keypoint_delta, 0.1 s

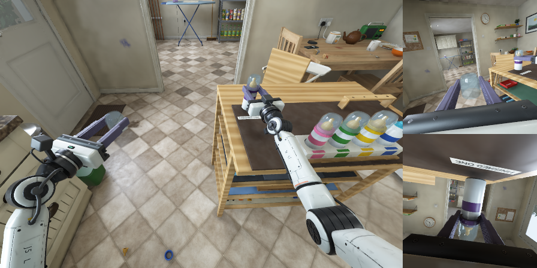R 228 367 643, -15 0 99, -99 0 -15, 56. L -275 334 385, 28 8 96, 96 0 -28, 55. Base. Head 0 46. Camera 1351, 0 72 70, 100 0 0

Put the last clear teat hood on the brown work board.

R500501500484500498516500502 L500500500486500504514500496 B500500500
